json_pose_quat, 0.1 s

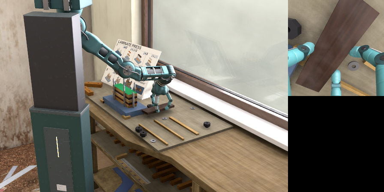R 444 -340 56, 0 0 -100, -64 -76 0, 63, tips 0 -51 152, 30 18 151, -28 16 151. Base. Camera -1521 -698 926, 91 21 -37, 22 -97 0
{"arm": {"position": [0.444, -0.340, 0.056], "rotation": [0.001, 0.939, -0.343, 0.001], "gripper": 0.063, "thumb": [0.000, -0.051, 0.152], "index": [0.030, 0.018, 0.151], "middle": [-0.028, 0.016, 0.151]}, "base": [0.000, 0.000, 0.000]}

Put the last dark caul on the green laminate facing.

{"arm": {"position": [0.444, -0.339, 0.082], "gripper": 0.048, "thumb": [0.000, -0.038, 0.150], "index": [0.025, 0.010, 0.149], "middle": [-0.024, 0.007, 0.149]}}
